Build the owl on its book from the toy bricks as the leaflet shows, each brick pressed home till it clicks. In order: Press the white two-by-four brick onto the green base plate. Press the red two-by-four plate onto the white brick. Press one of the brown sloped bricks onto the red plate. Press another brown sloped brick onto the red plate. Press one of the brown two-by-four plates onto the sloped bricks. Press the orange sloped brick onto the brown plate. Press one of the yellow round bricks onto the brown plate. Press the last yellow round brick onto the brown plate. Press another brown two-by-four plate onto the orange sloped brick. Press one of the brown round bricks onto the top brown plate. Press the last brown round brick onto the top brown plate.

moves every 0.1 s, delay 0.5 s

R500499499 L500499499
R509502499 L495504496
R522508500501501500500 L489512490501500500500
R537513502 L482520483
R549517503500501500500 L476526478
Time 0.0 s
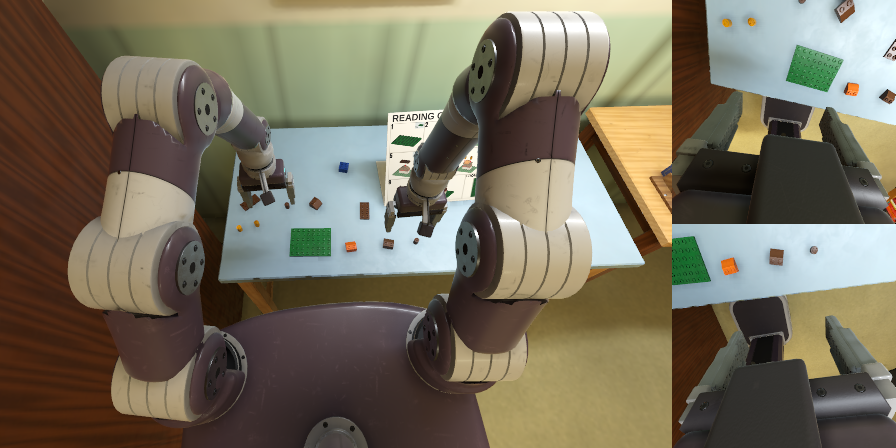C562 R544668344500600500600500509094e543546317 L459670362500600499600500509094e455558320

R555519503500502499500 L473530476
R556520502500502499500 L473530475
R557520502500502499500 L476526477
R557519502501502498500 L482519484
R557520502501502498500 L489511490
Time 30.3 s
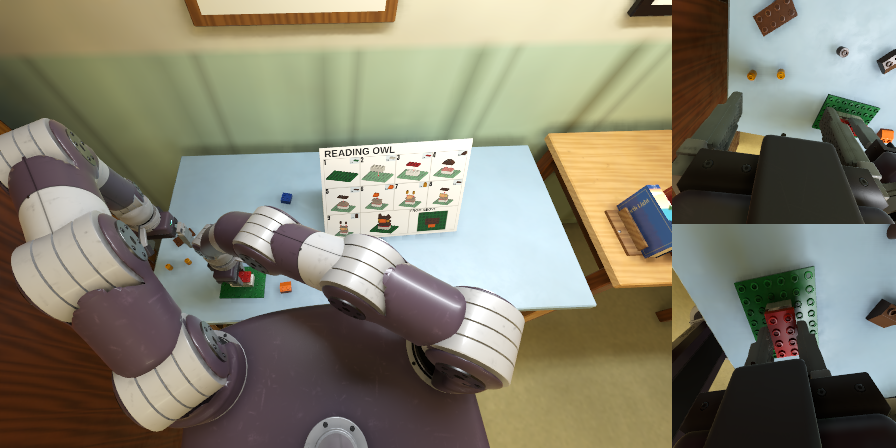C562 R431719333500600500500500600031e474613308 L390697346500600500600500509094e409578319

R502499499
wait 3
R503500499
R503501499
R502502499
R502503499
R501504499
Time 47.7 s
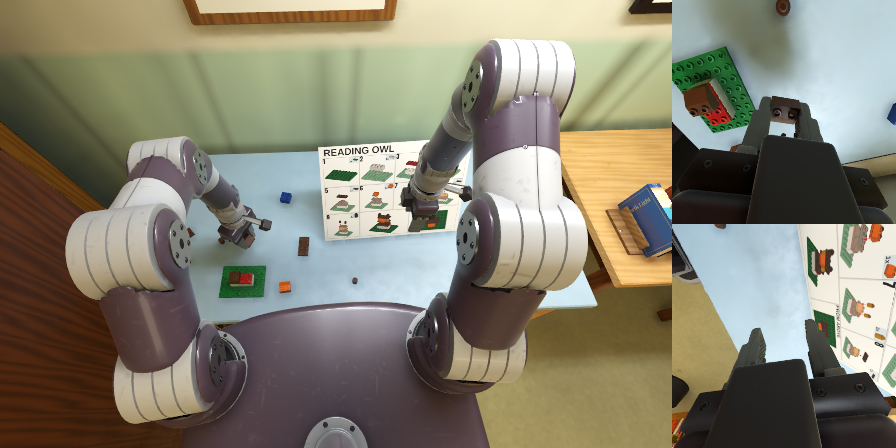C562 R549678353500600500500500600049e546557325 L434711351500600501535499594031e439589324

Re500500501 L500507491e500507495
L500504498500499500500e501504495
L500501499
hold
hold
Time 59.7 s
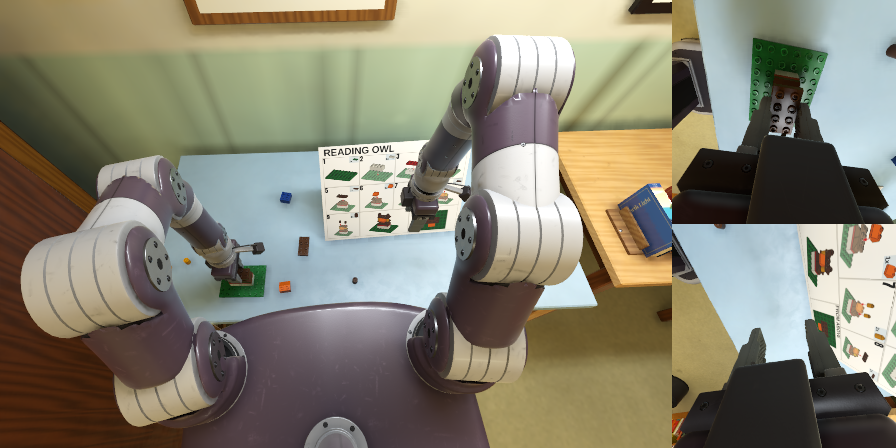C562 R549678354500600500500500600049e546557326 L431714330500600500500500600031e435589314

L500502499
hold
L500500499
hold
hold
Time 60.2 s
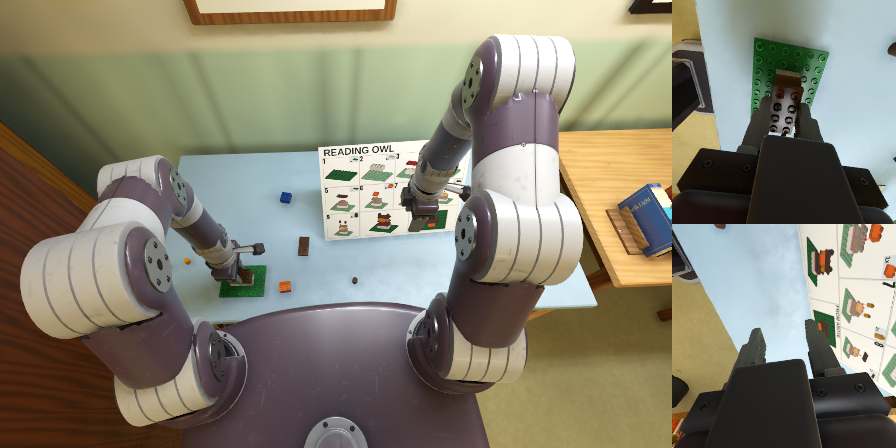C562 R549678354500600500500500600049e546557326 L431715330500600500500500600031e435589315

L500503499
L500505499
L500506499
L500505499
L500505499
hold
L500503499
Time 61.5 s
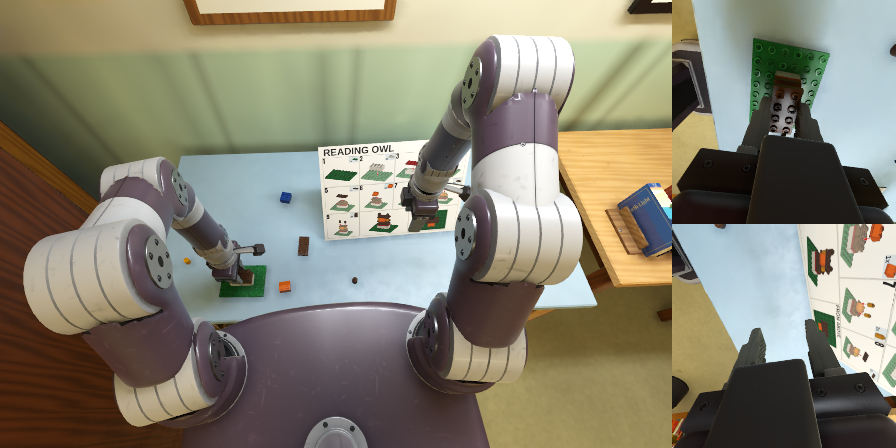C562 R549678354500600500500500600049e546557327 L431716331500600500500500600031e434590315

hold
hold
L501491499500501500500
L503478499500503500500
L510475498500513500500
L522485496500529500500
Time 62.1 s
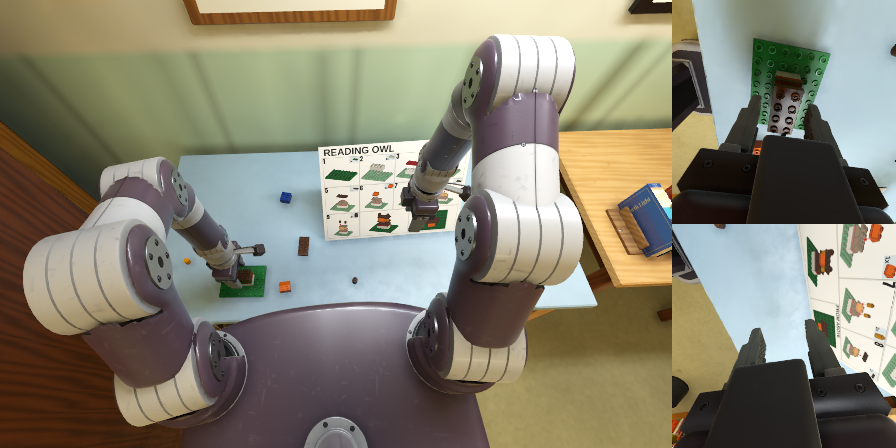C562 R549678354500600500500500600049e546557326 L431716330500600500500500600054e435590315

L531497495500540500500
L534504495500544500500
L533508495499544500500
L533509495500544500500
Re500500501 L534511495500544500500e526511495
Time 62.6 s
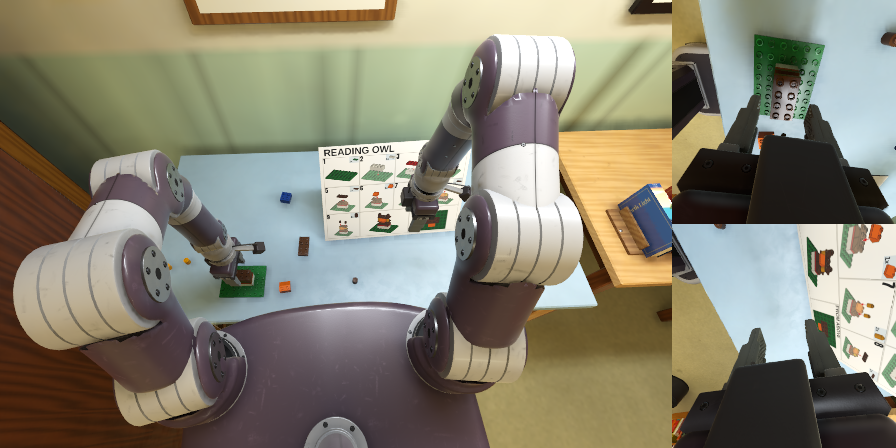C562 R549678354500600500500500600049e546557326 L434708330500600501515499599054e439583313

Re500500502 L533513494500543500500e525515493
Re500500502 L528516495500537500500e521517499
Re500500502 L518520497500524499500e514519504
Re500500502 L509517497500511499500e507516505
L503508498501504499500
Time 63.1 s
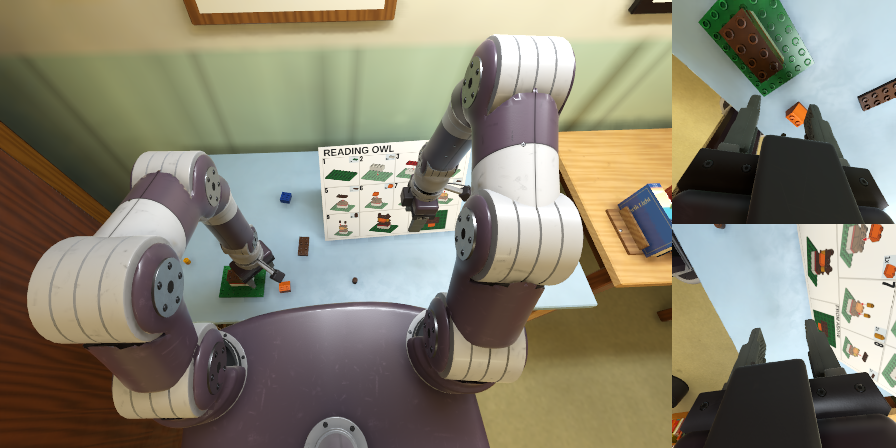C562 R549678354500600500500500600049e546556326 L451712327500600500582500557054e452587313

hold
hold
L500499499500500500500
hold
L500500500
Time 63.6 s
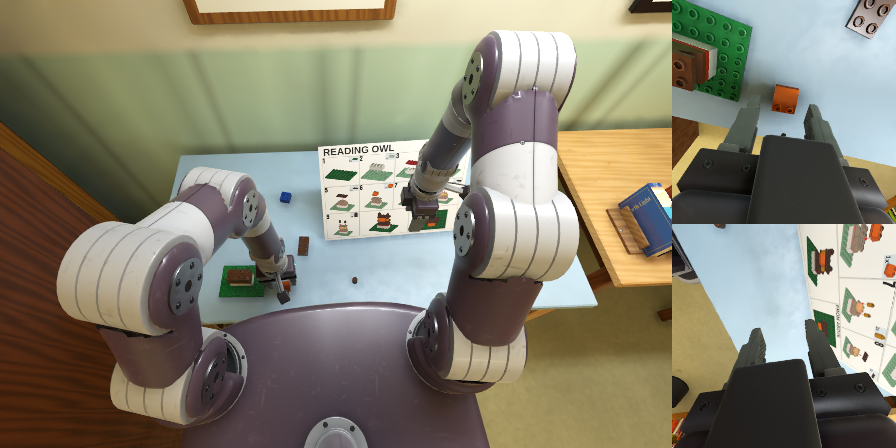C562 R549678354500600500500500600049e546556327 L461720325500600500599500514054e459594313

L500504500
L500510500
L500513500
L500514500
L500510500
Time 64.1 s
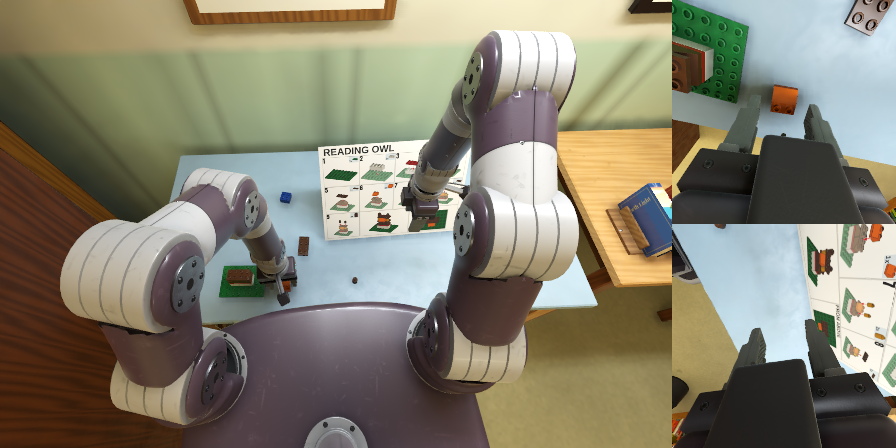C562 R549678354500600500500500600049e546556327 L462720326500600500599500513054e459594313

hold
hold
hold
hold
L500500499500500500460
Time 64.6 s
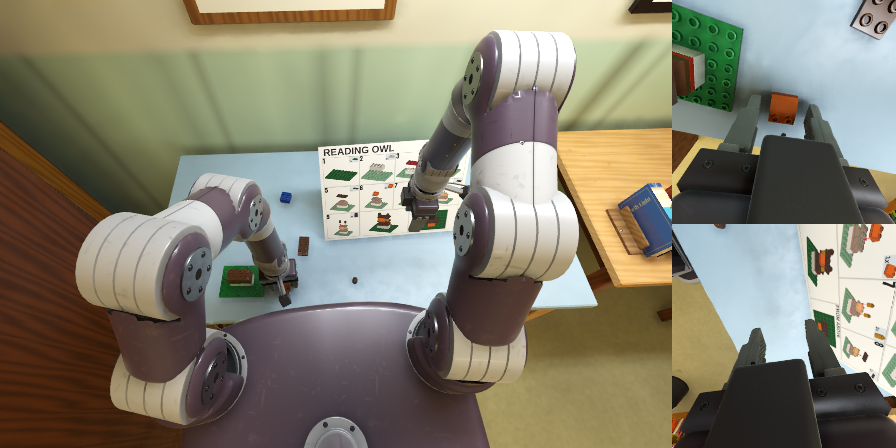C562 R549678354500600500500500600049e546556327 L462726326500600500599500513054e459600315

L500500499500500500460
L499499499500500500460
L499499499500500500490
L500491499500500500490
Re500500499 L500475500500500500490e502475506
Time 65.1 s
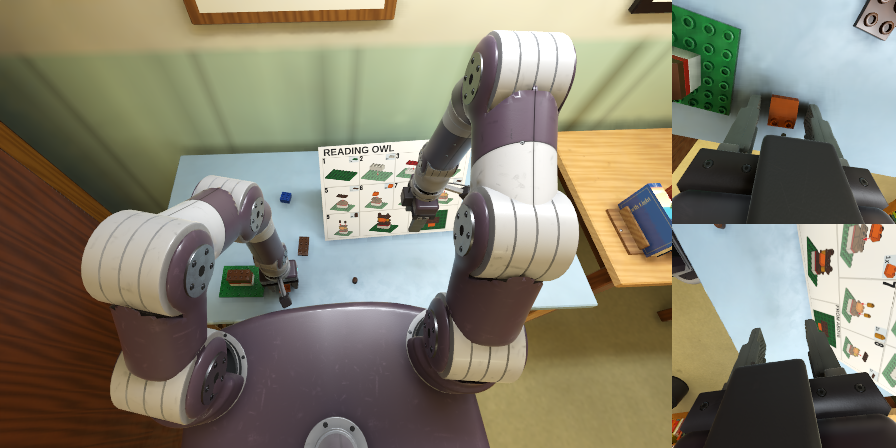C562 R549678354500600500500500600049e546556327 L462727326500600500599500513034e459601315

Re500501498 L496466500500489500500e499466513
L489468499500472500500
L484477499500459500500
L483486499500454500500
L482492499499453500500
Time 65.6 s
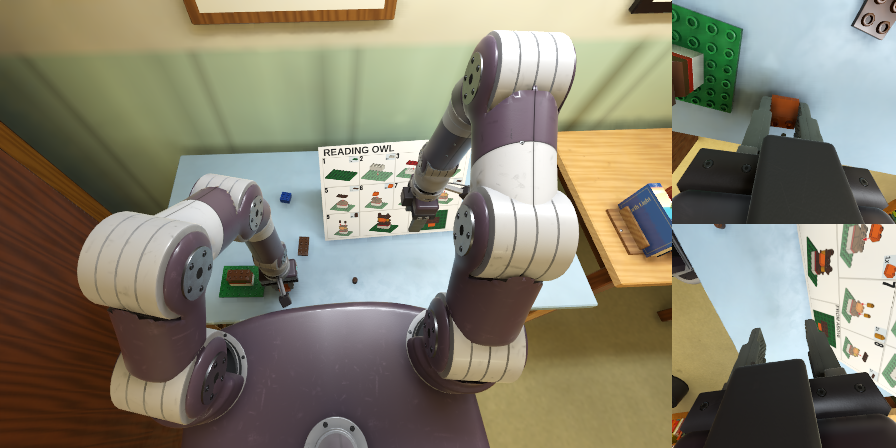C562 R549678354500600500500500600049e546556327 L462722326500600500599500513031e460596316

L482494499500453500500
L482495498500453500500
L483494498500453500500
L483494498500453500500
L482494498500453500500
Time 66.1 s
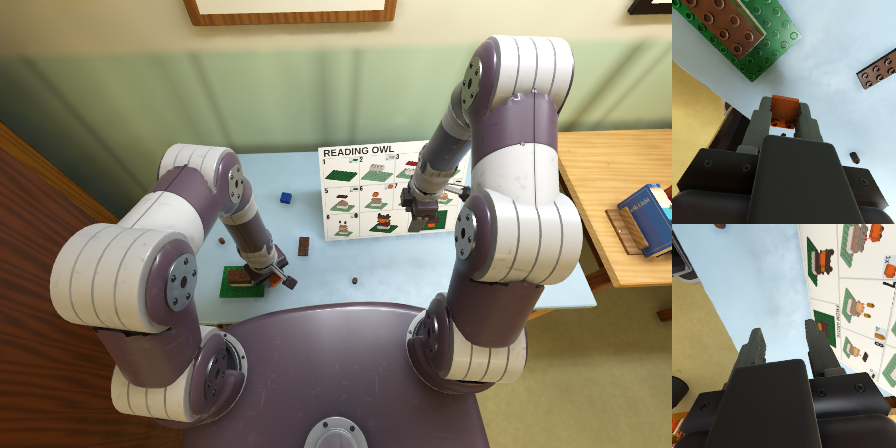C562 R549679354500600500500500600049e546557327 L454711326500600500565500576031e453585318

L482494499500453500500
L483494500500453501500
L483495499500453501500
L483494499500454500500
L483495498500454500500
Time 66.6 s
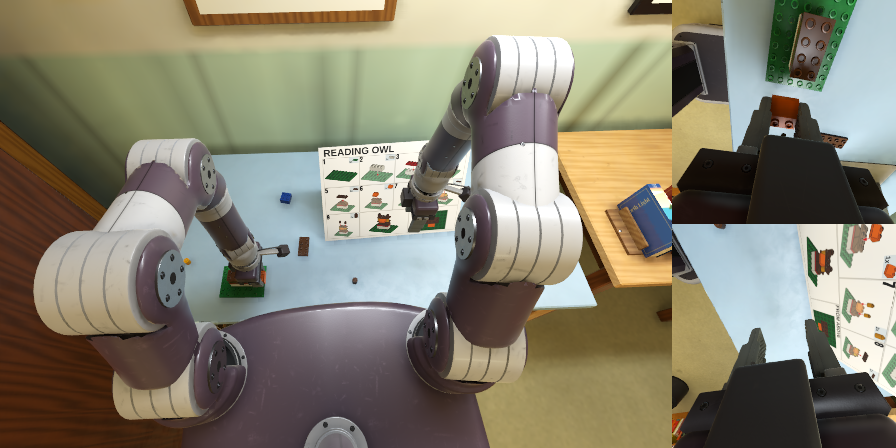C562 R549679354500600500500500600049e546557327 L445708326501600500481500598031e445582317

L483497498500454500500
L485502499500460501500
L489509499500471501500
L494511499500483500500
L498508499501493500500
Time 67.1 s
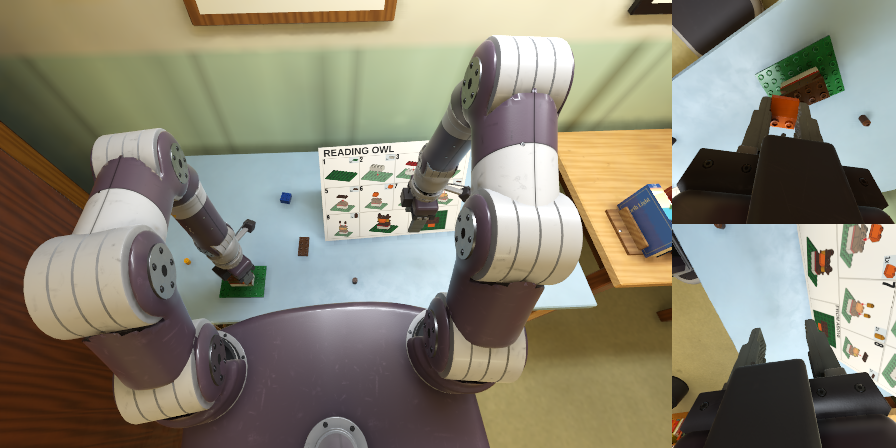C562 R549679354500600500500500600049e546557327 L436706326501600500411501546031e437579317

L500504499
hold
L500499500
L500499500500500500500
hold
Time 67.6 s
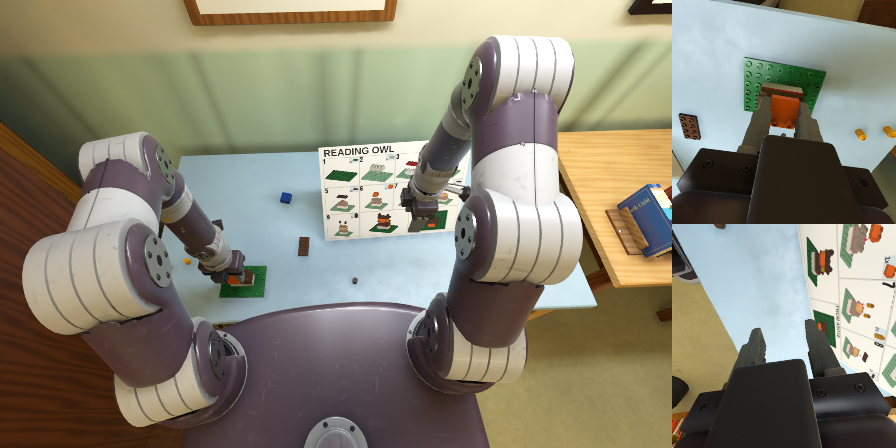C562 R549679354500600500500500600049e546557326 L431710326500600500400500500030e433583317

hold
L501501498
L502503498
L502503498
L501503498
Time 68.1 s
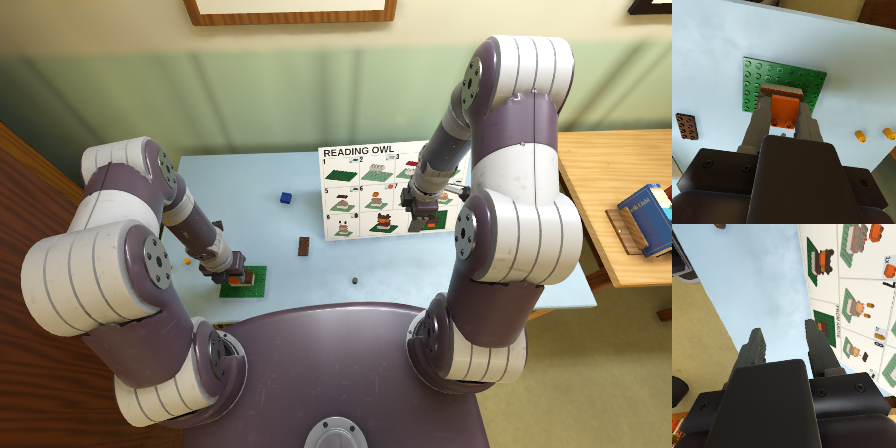C562 R549679354500600500500500600049e546557327 L431710326500600500400500500031e433583317

L500503500
L500504500
L500502499
hold
hold
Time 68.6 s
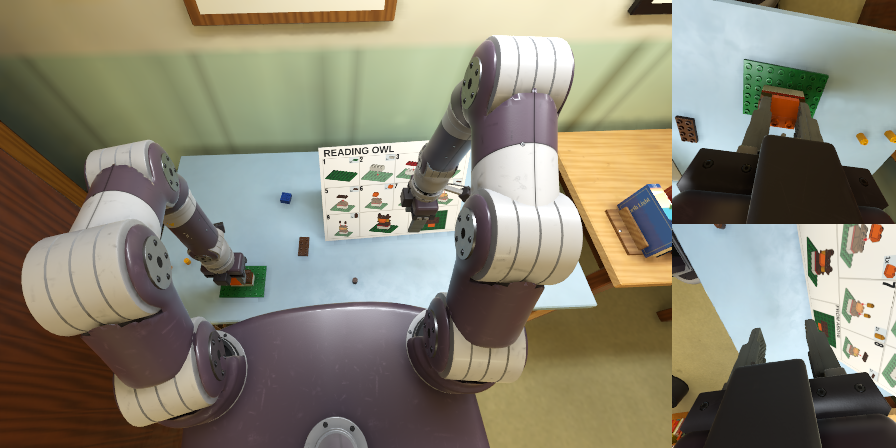C562 R549679354500600500500500600049e546557327 L431712326500600500400500500031e433585317

L500500498
L500498498
hold
hold
hold
L501500498
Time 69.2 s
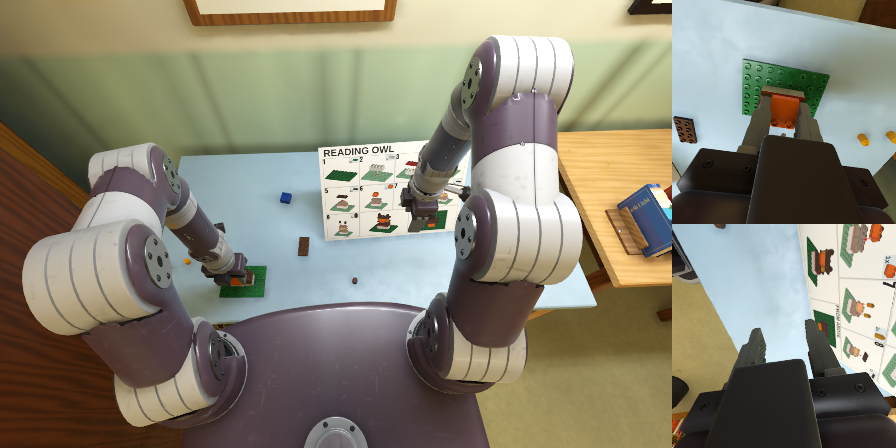C562 R549679354500600500500500600049e546557327 L431712326500600500400500500031e433586317

L500501499
L500502499
hold
L500502499
hold
hold
